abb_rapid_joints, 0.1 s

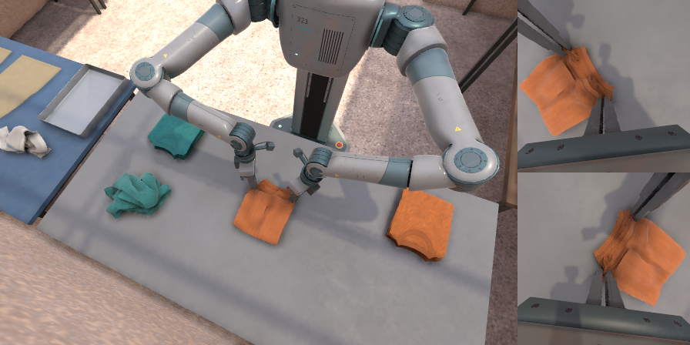R joints 82 32 -103 117 65 -68 -23, 549 -71 20, 19 16 -97, 89 38 24, 7. L joints 90 33 -113 118 67 -59 -27, 543 90 21, 18 -19 -97, -85 46 -25, 5. Torso joints 693. Base. Camera 863 146 979, -35 -21 -91, -39 92 -6
T_ROB_R: MoveAbsJ [82.4,31.8,-103.1,116.6,64.7,-68.0,-23.4], vmax, fine, tool0;
T_ROB_R: g_MoveTo 7.4;
T_ROB_L: MoveAbsJ [89.6,33.4,-112.7,118.3,66.8,-59.1,-26.8], vmax, fine, tool0;
T_ROB_L: g_MoveTo 4.9;
Set_torso [693.4];
Set_base [0.0,0.0,0.0];

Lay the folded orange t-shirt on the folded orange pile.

T_ROB_R: MoveAbsJ [83.8,32.2,-102.3,115.1,69.7,-67.1,-25.2], vmax, fine, tool0;
T_ROB_R: g_MoveTo 7.7;
T_ROB_L: MoveAbsJ [91.1,34.2,-111.9,116.8,72.7,-57.9,-29.4], vmax, fine, tool0;
T_ROB_L: g_MoveTo 0.2;
Set_torso [691.6];
